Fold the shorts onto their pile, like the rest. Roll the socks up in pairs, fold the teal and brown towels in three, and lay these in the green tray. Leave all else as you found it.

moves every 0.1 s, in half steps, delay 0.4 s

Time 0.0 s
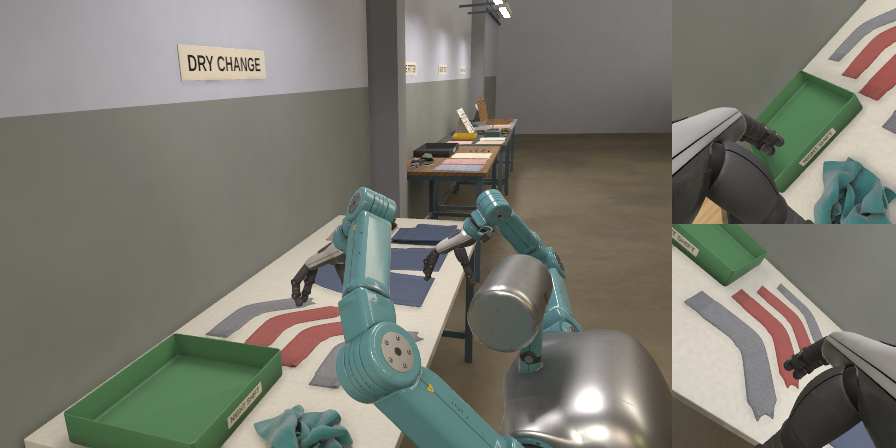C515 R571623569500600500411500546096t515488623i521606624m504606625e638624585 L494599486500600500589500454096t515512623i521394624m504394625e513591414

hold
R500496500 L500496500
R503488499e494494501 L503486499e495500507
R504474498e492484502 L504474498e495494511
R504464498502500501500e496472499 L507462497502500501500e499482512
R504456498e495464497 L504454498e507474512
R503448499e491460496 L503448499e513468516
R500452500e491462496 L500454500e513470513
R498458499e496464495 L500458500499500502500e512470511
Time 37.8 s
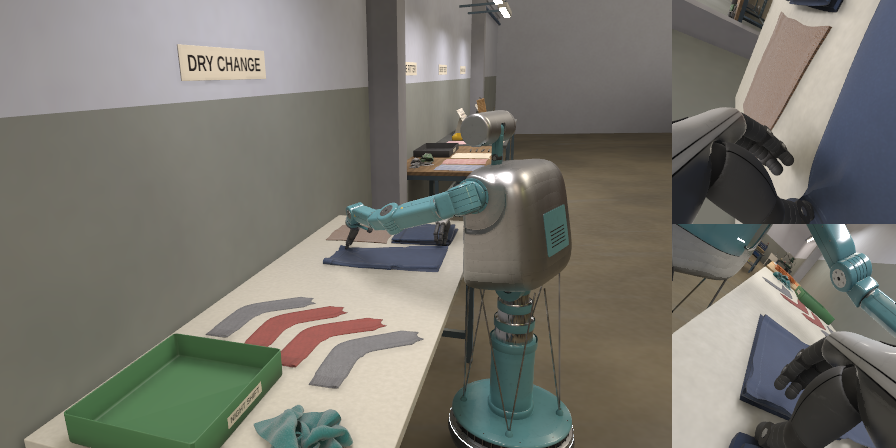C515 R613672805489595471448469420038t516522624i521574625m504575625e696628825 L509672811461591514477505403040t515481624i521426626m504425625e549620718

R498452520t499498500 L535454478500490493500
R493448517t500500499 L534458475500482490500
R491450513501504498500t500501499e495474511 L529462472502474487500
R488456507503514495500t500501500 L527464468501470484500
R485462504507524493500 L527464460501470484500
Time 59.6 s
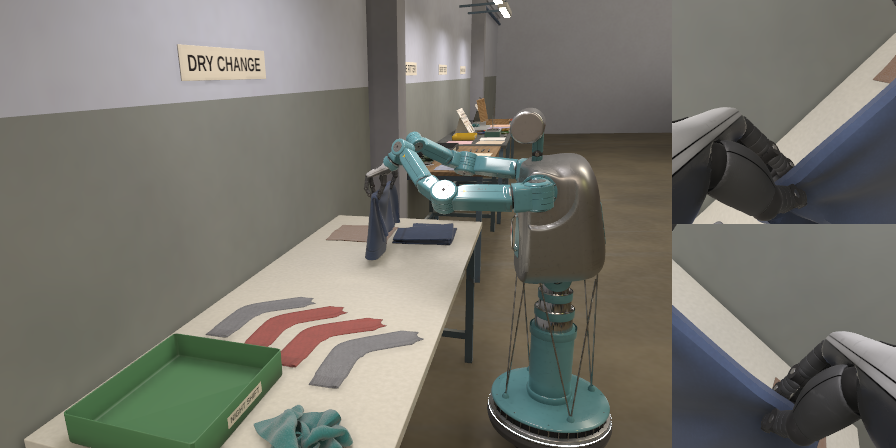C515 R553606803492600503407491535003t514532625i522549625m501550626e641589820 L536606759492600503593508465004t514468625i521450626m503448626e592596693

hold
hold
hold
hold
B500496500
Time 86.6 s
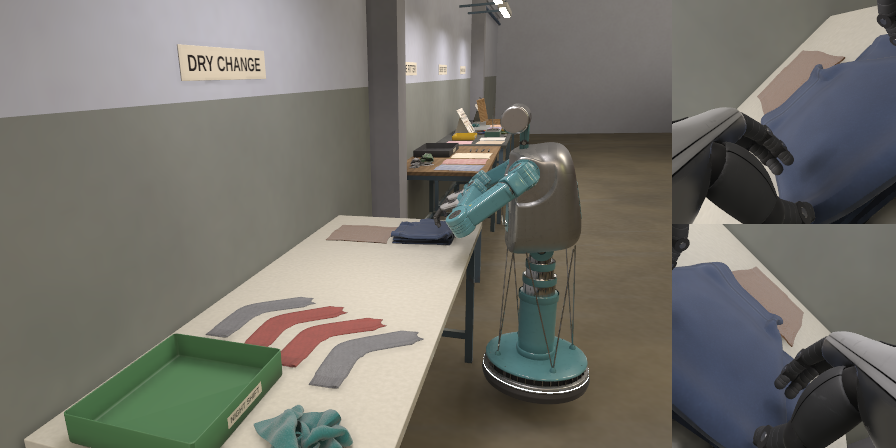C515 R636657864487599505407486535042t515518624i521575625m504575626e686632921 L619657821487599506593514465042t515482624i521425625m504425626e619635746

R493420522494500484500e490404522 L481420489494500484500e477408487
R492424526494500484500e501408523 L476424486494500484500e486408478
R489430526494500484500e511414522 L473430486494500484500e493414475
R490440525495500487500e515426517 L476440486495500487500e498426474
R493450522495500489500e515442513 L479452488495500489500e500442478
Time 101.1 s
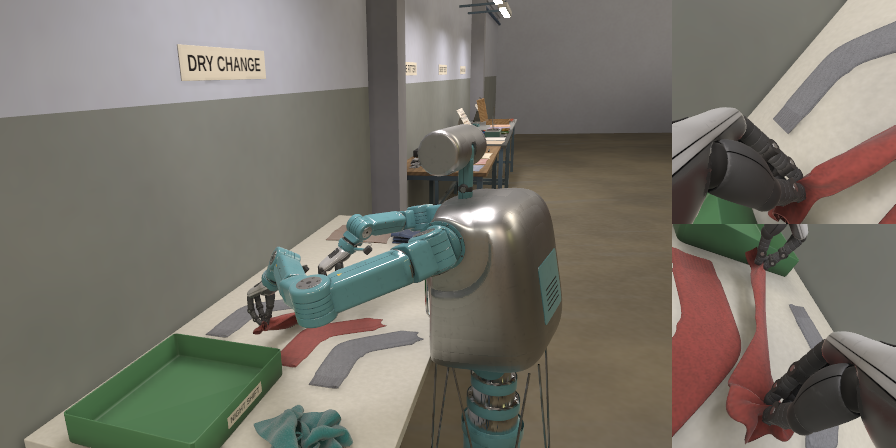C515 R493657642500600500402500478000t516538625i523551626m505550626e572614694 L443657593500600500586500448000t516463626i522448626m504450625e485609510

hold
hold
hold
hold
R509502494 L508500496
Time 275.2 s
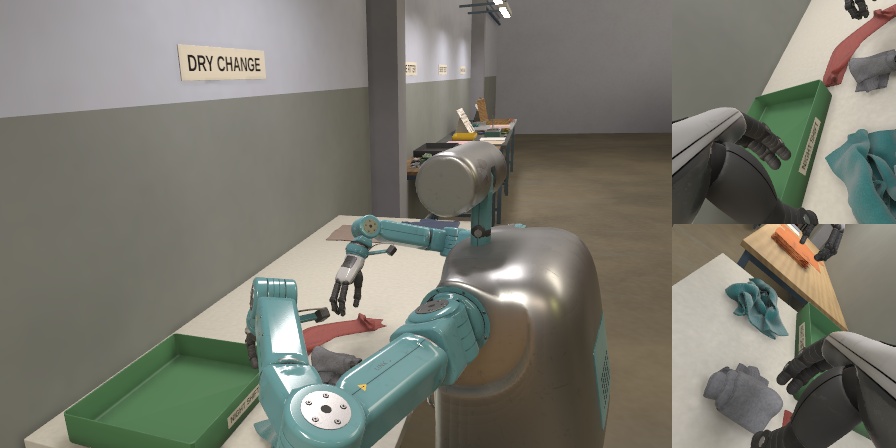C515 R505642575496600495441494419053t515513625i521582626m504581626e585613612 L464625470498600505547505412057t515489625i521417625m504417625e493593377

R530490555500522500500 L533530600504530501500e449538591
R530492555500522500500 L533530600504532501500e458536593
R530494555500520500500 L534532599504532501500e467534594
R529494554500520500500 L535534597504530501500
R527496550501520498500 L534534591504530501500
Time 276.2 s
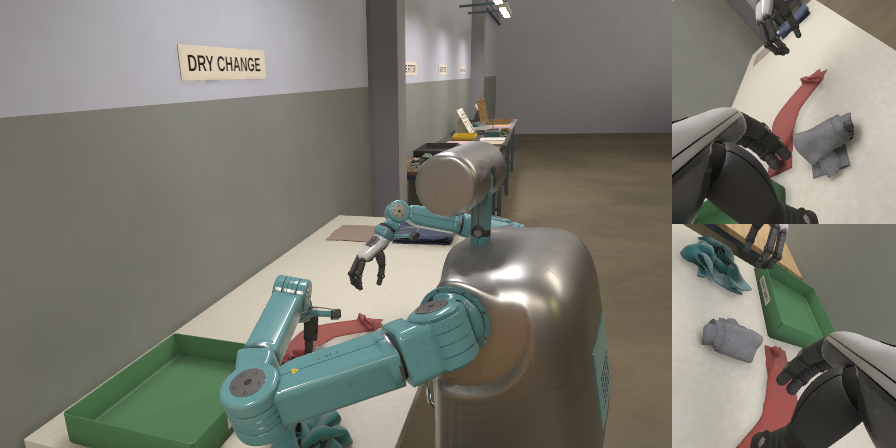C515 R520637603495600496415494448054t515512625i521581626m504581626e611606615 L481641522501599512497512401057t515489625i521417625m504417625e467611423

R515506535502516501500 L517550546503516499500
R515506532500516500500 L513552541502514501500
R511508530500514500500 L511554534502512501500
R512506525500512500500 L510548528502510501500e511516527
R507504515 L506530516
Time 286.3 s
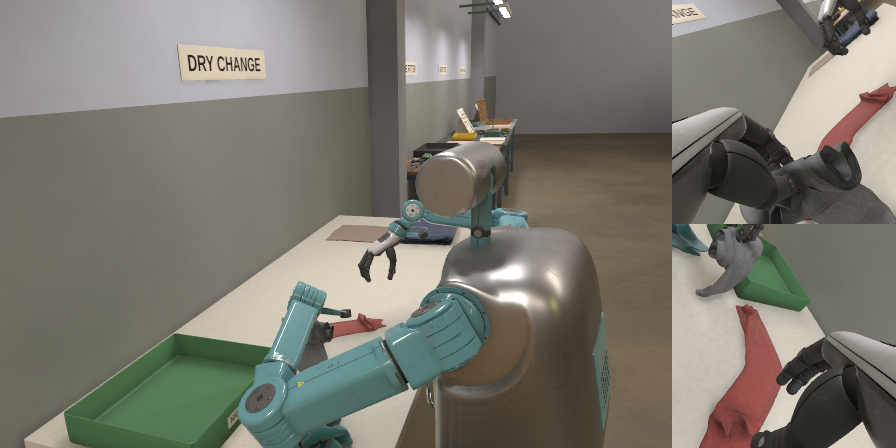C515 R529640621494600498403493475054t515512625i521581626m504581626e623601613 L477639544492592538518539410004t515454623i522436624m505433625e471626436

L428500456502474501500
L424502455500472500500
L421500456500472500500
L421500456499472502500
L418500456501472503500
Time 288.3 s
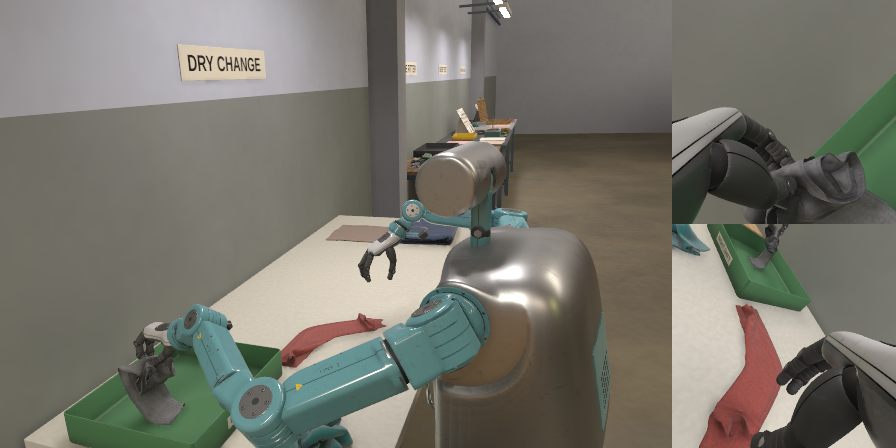C515 R529640621494600498403493475054t515512625i521581626m504581626e623601613 L394642512462590520580543458004t512454622i522437624m505433625e469622432

L461552507501498503500
L468558507
L485560504502500504500
L498556503501500506500
L507554497
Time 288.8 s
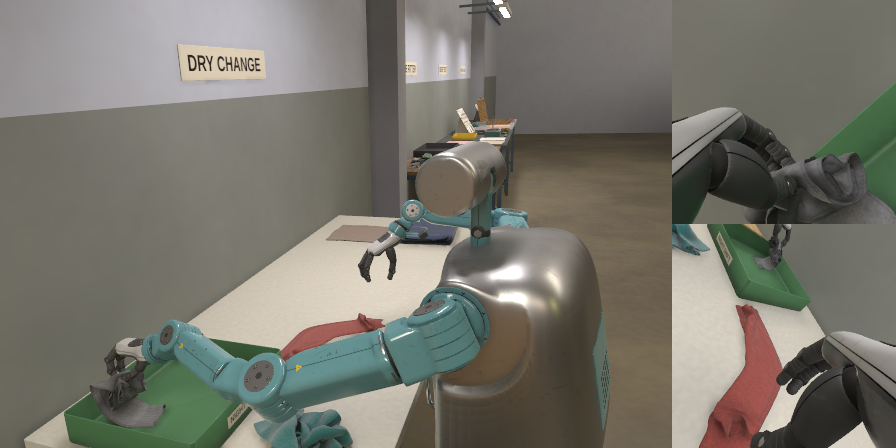C515 R529640621494600498403494475054t515512625i521581626m504581626e623601613 L376651513459590516584544468003t512454622i522437624m505433625e469620449

L512544496501500503500
L511526495
L505510496
hold
hold
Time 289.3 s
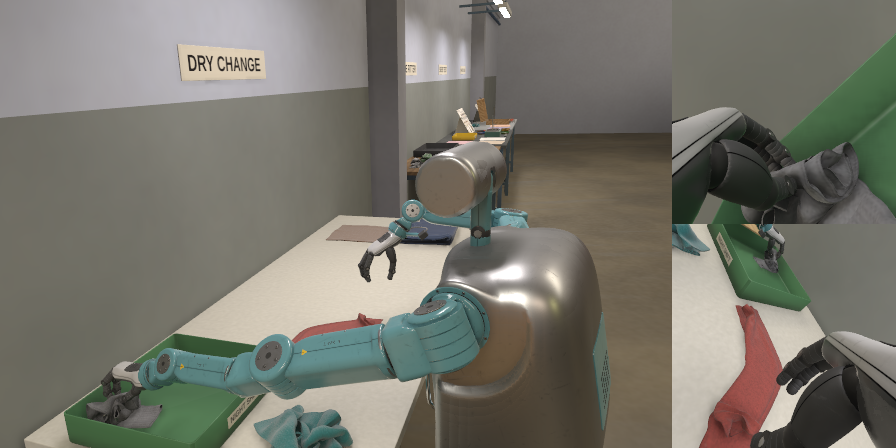C515 R529640621494600498403493475054t515512625i521581626m504581626e623601613 L371667514457589516583546468003t512454622i522437624m505433625e473620462

hold
L509496501502500501500
L520490499e497524444
L529492496501500503500e499528438
L534498497502500504500
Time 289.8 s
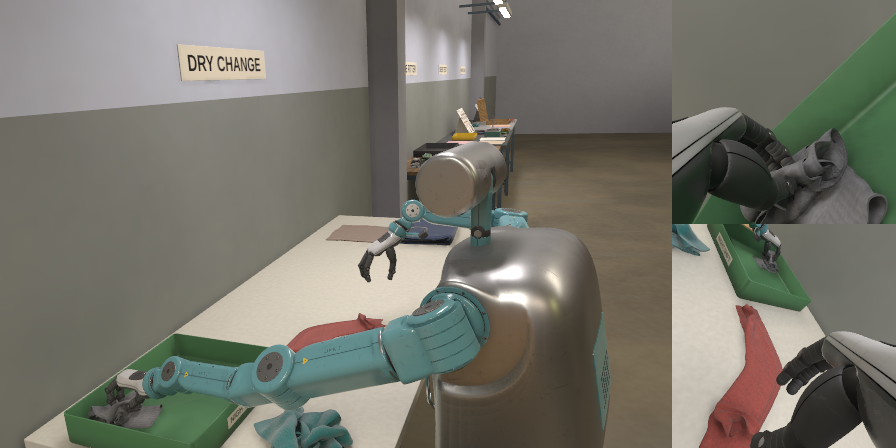C515 R529640621494600498403493475054t515512625i521581626m504581626e623601613 L373671513456588516583547469003t512454622i522437624m505433625e473623459

L532506500
L524510500501500503500
L514508500
hold
hold
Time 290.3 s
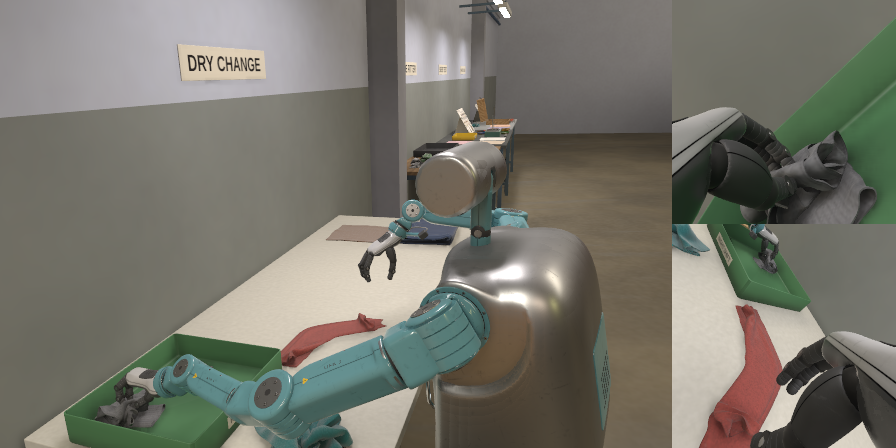C515 R529640621494600498403493475054t515512625i521581626m504581626e623601613 L379669512454587518581549469003t512453622i522437624m505433625e473629448

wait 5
L500504500
L500508500
L500510500
L501510498
L501510498
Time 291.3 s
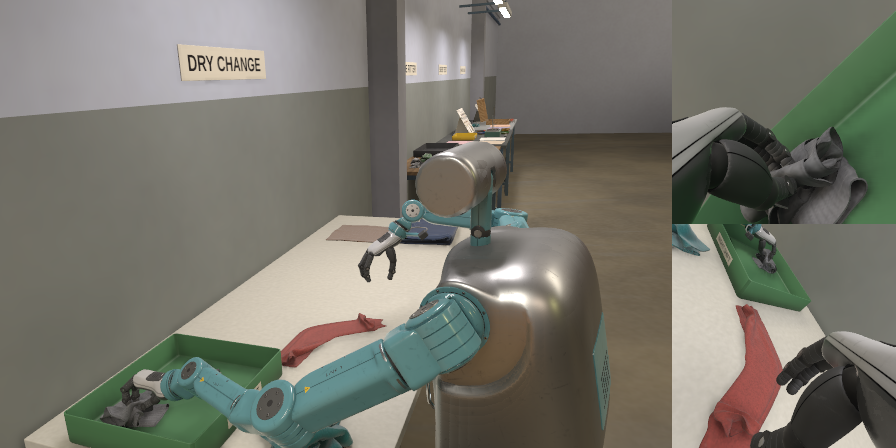C515 R529640621494600498403493475054t515512625i521581626m504581626e623601613 L382671512453586517581550469003t512453622i522437624m505433625e475632445

L500510500
L500510500
L500510500
L500512500
L500498500
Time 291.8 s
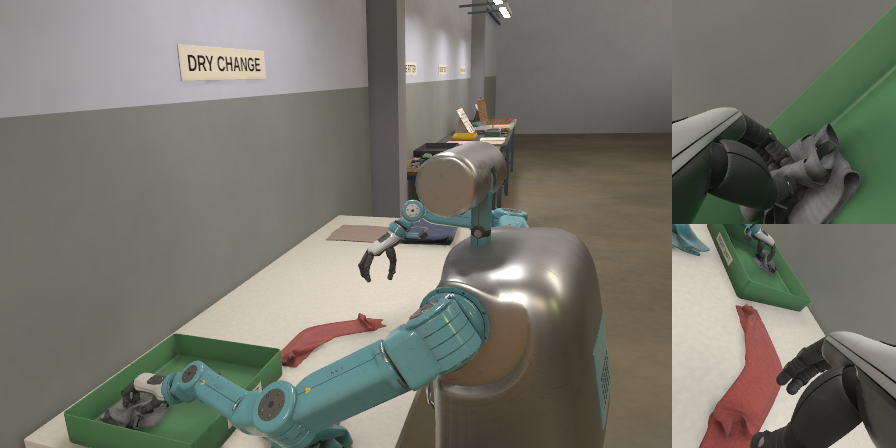C515 R529640621494600498403493475054t515512625i521581626m504581626e623601613 L382673512453586518581550469003t512453622i522437624m505433625e475633445

hold
hold
hold
hold
hold
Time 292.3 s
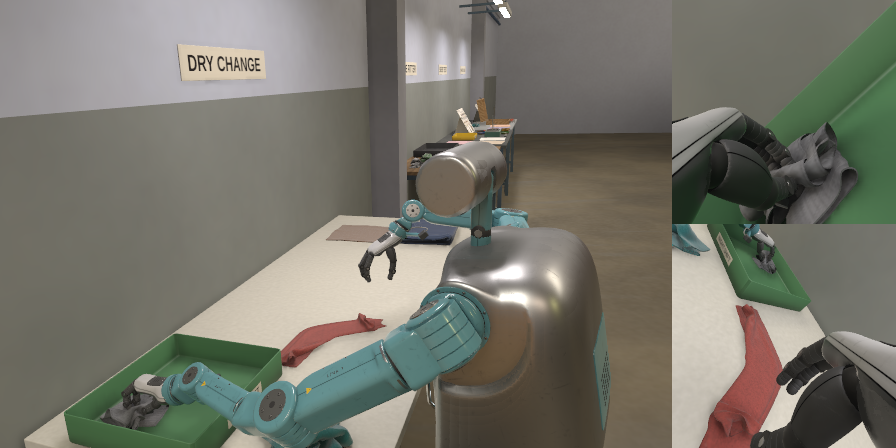C515 R529640621494600498403493475054t515512625i521581626m504581626e623601613 L382673512453586518581550469003t512453622i522437624m505432625e475633446

L493502503501500498500
L489502505499500497500
L485502507
L483502508499500497500
L481502506499500497500
L481500506499498497500
L482502505498498496500
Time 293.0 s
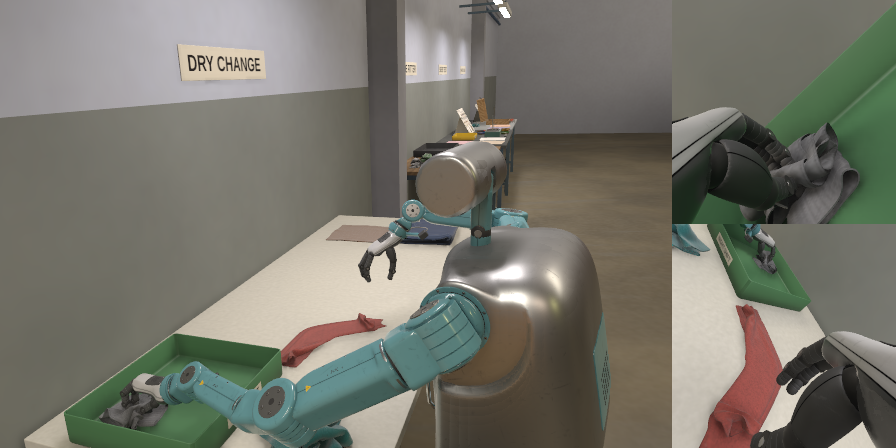C515 R529640621494600498403493475054t515512625i521581626m504581626e623601613 L381673513454587518581550469003t512453622i522437624m505432625e475632447

L487502505
hold
L497502501
hold
hold
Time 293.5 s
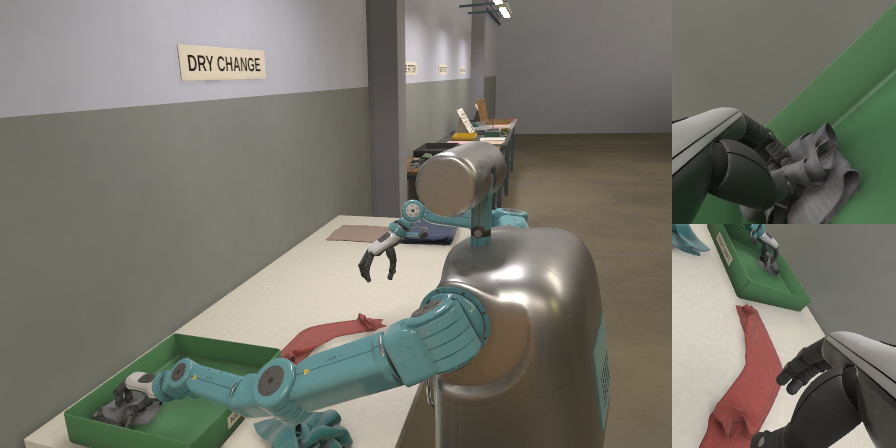C515 R529640621494600498403493475054t515512625i521581626m504581626e623601613 L376673514456588517583547469003t512453622i522437624m505432625e474627456

L500498500i499513496
L501494498t505490495i499507498m500505498
L502492497t504511501i499496501m499498500
L504490498t504525502i500488501m499493500
L506492499t503528502i500487501m499492501
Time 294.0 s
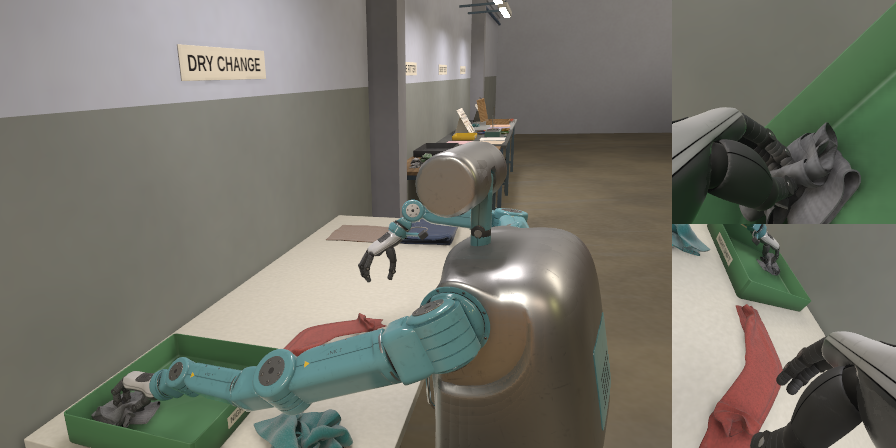C515 R529640621494600498403493475054t515512625i521581626m504581626e623601613 L375673515456588516583547469003t512453622i522437624m505432625e474625459

L506498499i500489501m500494501
L506500499t500508500i500497500
L505500496
L505500496
L506500499
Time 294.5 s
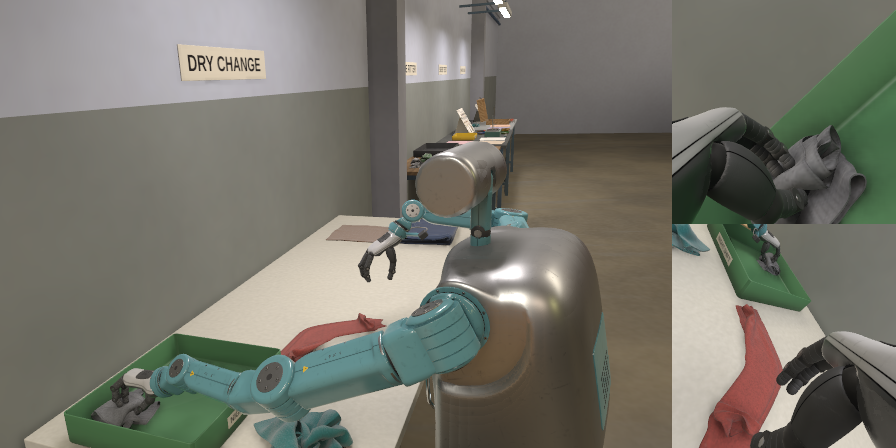C515 R529640621494600498403493475054t515512625i521581626m504581626e623601613 L376671514456588516583547469032t515474624i521428625m504427625e473626455

L506500499
L506500499
hold
hold
hold
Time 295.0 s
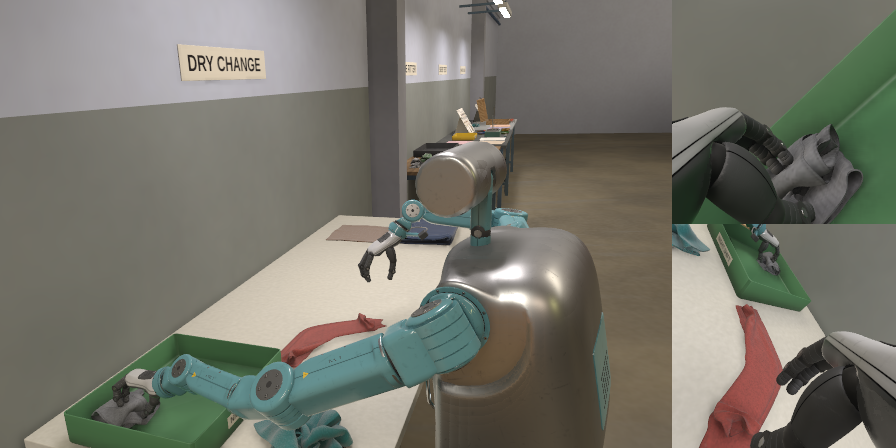C515 R529640621494600498403493475054t515512625i521581626m504581626e623601613 L377671514456588516583547469043t515482624i521424625m504424626e473628452

hold
hold
hold
L500498500
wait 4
L511484495
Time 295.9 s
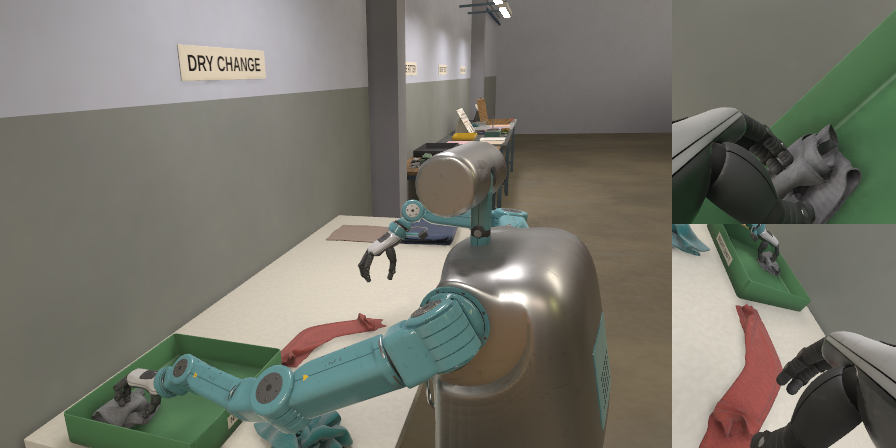C515 R529640621494600498403493475054t515512625i521581626m504581626e623601613 L378671514456588516583547469043t515482624i521425625m504424626e474629451

L523468491
L530454489501500498500
L528448490501502496500
L524438490497502493500
L523430491497500493500e484470467
L526428491497500493500
L530434489496502492500
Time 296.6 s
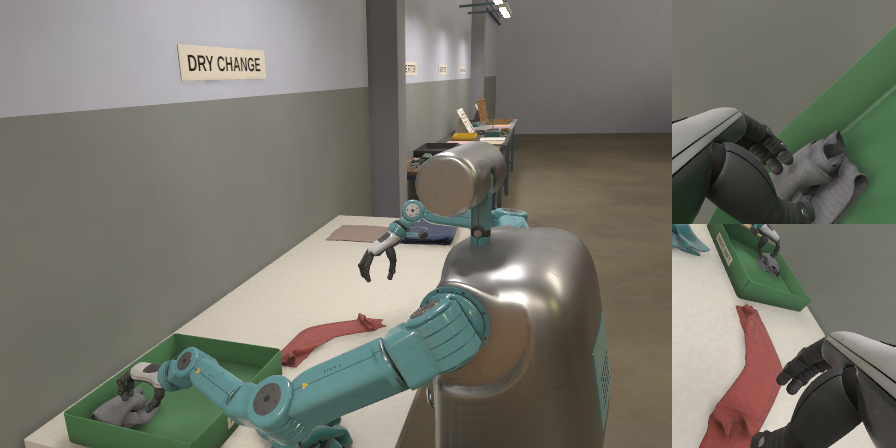C515 R529640621494600498403493475054t515512625i521581626m504581626e623601613 L382665512456588517583547470043t515482624i521425625m504424626e473630443

L537442482497504491500
L544452472495504489500
L552458460496504488500
L557460452495506487500
L564464442495506487500
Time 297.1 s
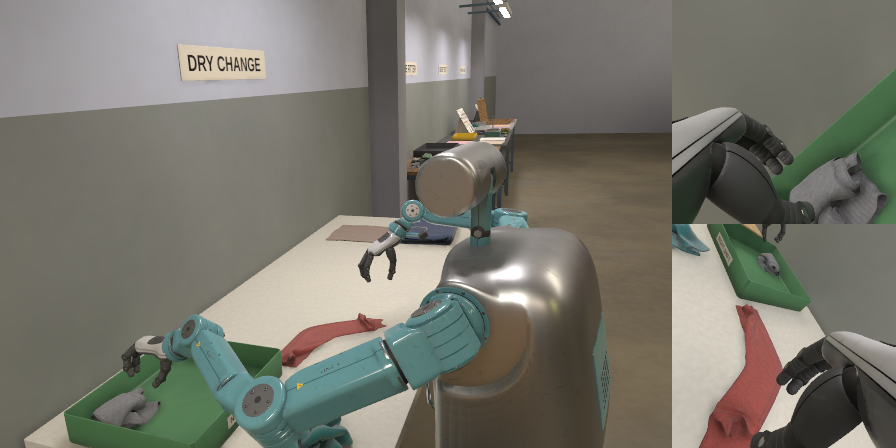C515 R529640621494600498403493475054t515512625i521581626m504581626e623601613 L389648509461591515585541468043t515482624i521425625m504424626e470624434

L569468435495506487500
L571472432495504487500e516472424
L570476434495504487500
L569478438495506489500
L568482443495506489500
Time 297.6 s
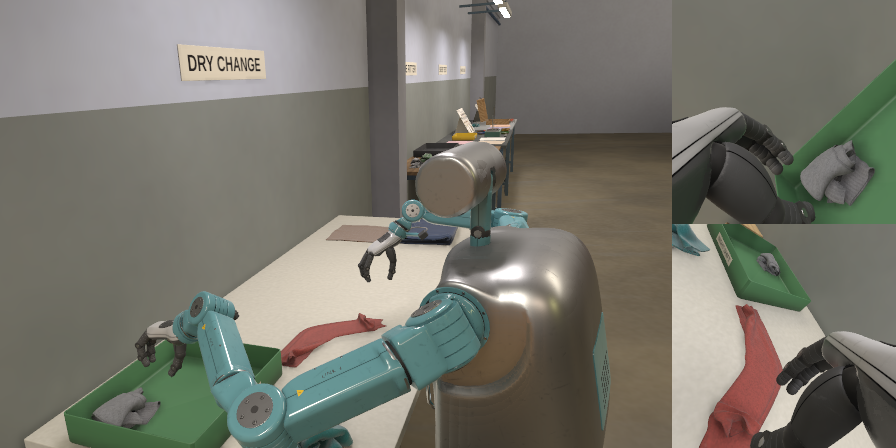C515 R529640621494600498403493475054t515512625i521581626m504581626e623601613 L404636498471595513587531462043t515482624i521425625m504424626e470619420

L569484445495504489500
L568484450497504491500
L566488453497506491500
L563488454497506491500
L559490456497504493500
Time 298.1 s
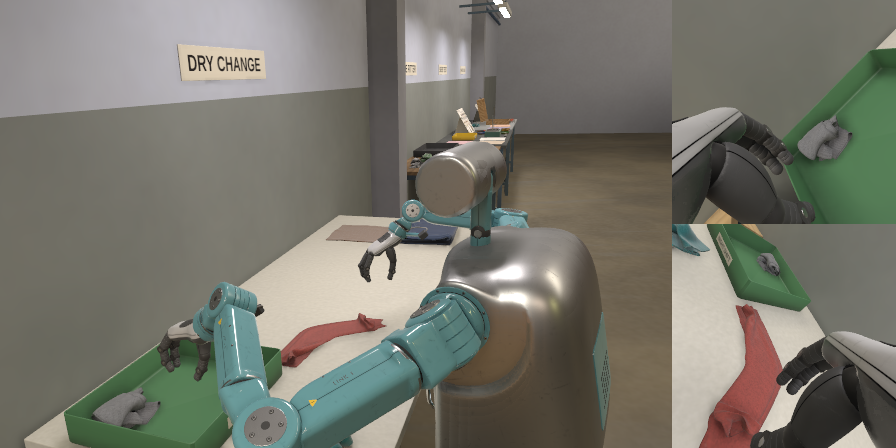C515 R529640621494600498403493475054t515512625i521581626m504581626e623601613 L423630481481598509588522457043t515482624i521425625m504424626e476612400

L557492459497504493500
L555494462497504493500
L553494466497504493500
L548496470497504493500
L540498474
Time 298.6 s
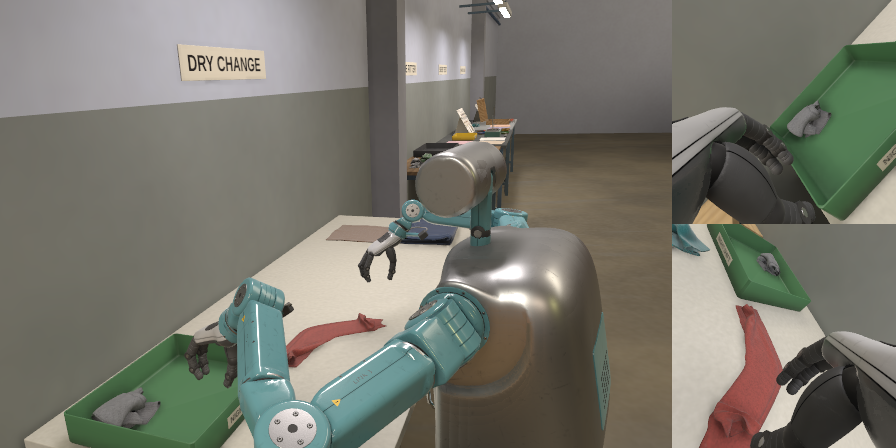C515 R529640621494600498403493475054t515512625i521581626m504581626e623601613 L441626468487599507587514452043t515482624i521425625m504424626e485603385

L523500484
hold
L500500500
hold
B500499500
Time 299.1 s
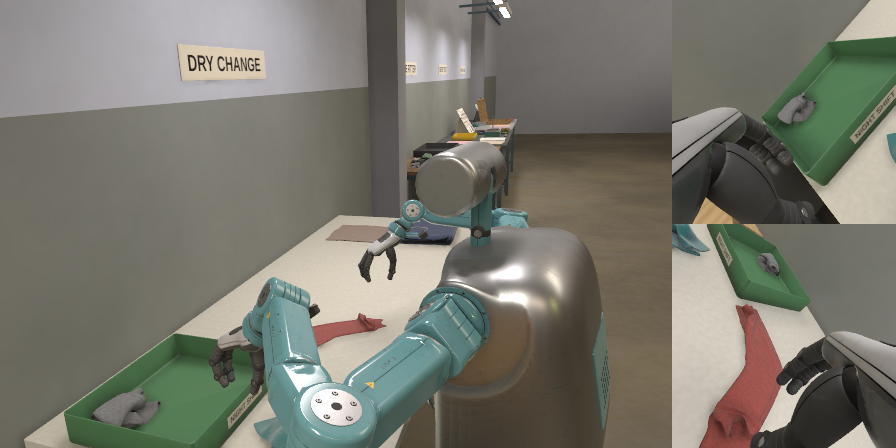C515 R529640621494600498403493475054t515512625i521581626m504581626e623601613 L454625460492600505586509449043t515482624i521425625m504424626e498590374

B502491500
B506477499
B510462499
L503500507498500499500 B512453499
L502500504 B512452499
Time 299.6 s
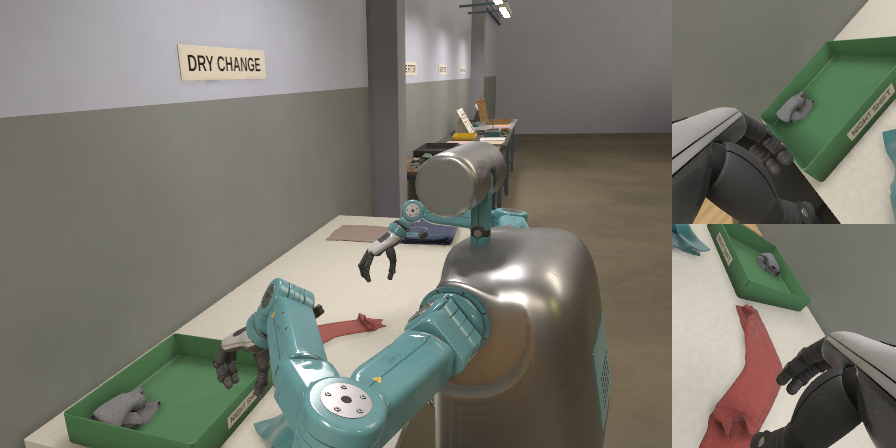C515 R529640621494600498403493475054t515512625i521581626m504581626e623601613 L455625459492600505586509449043t515482624i521425625m504424626e499588374

B510460499
B507473499
B503489499
hold
hold
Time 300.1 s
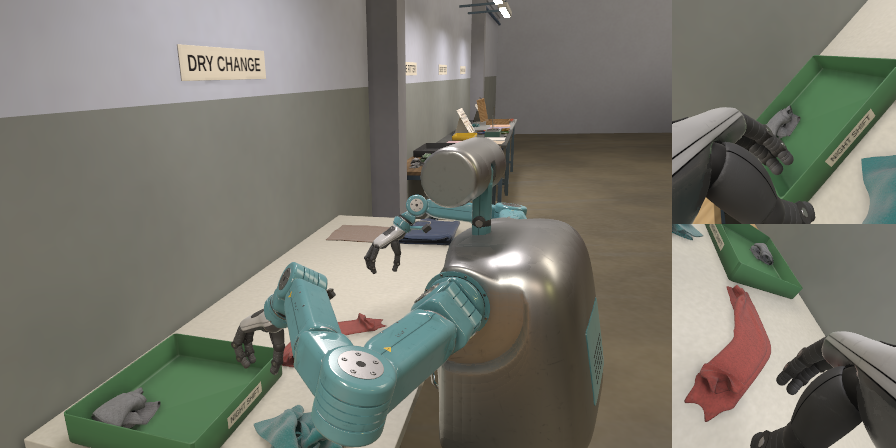C515 R535640641494600498403493475054t515512625i521581626m504581626e629601632 L461625479493600505586508449043t515482624i521425625m504424626e504589393

hold
hold
hold
hold
R489508480m500501500
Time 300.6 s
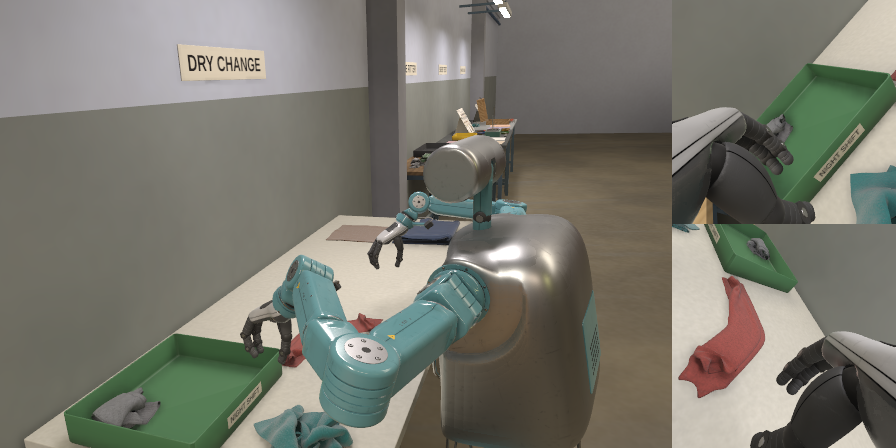C515 R537639648494600498403493475054t515512625i521581626m504581626e631601639 L463625486493600505585509449043t515482624i521425625m504424626e506589401

R477518463
R467528449501502498500
R464532446
R464540446499502497500
R467546449
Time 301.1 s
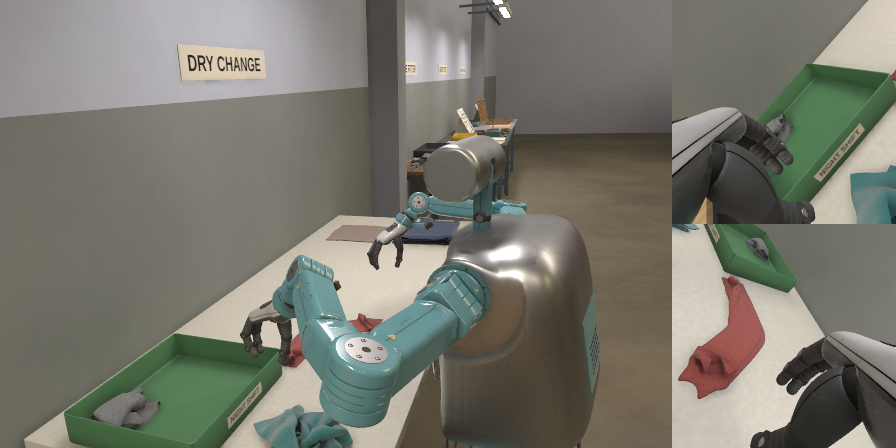C515 R536640647494600498403493475054t515512625i521581626m504581626e631602639 L463625486493600505585509449043t515482624i521425625m504424626e506589401

R471552454501502498500
R474556460501504498500
R477558470
R481560478
R486562485
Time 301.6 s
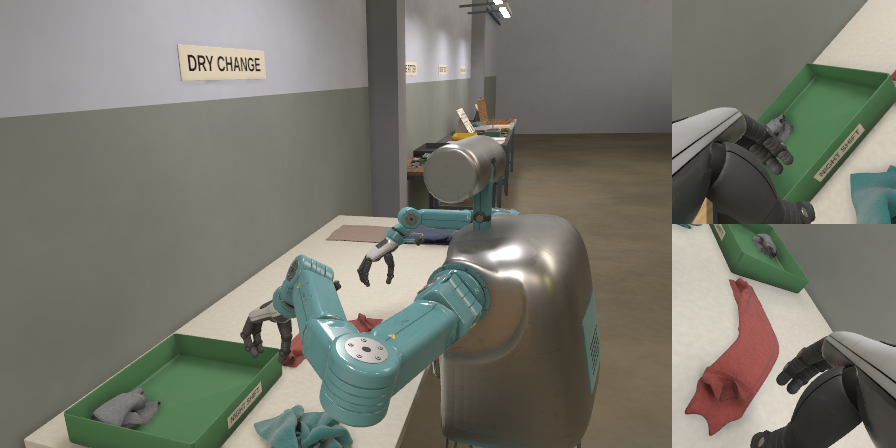C515 R528650633496600499403495477054t515512625i521581626m504582626e624608640 L463625486493600505585508449043t515482624i521425625m504424626e506589401

R491562489
R493558493
R495550497
R498532499
hold
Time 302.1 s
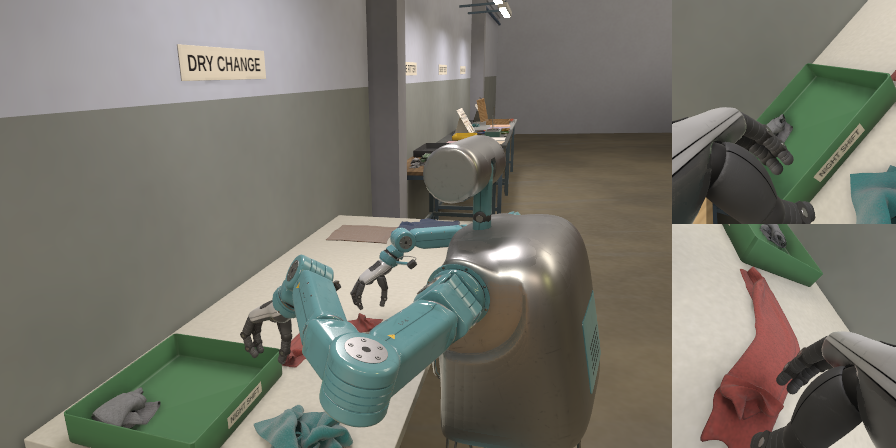C515 R522665626497600499402496478054t515512625i521581626m504582626e618615639 L463625486493600505585508449043t515482624i521425625m504424626e506589401

hold
hold
hold
hold
R500504500
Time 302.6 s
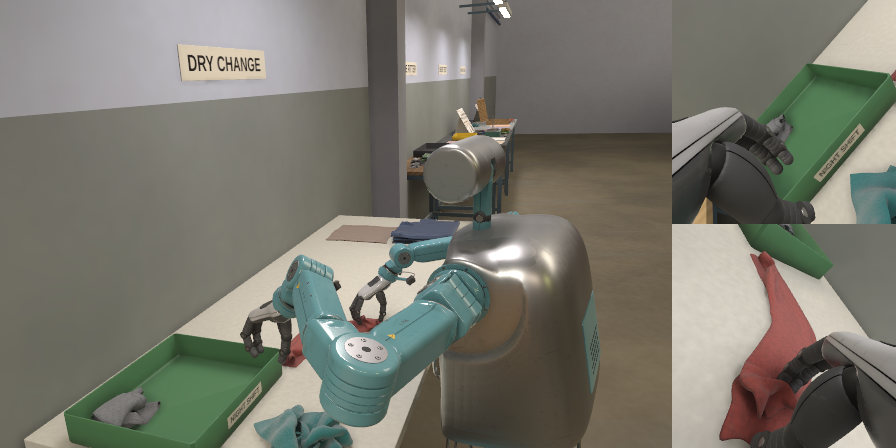C515 R521676625496600499402496478054t515512625i521581626m504582626e617620638 L463625486493600505585509449043t515482624i521425625m504424626e506589401

R500506500
R500508500
R500506500
R500508500i500501500
hold
Rt501500500
hold
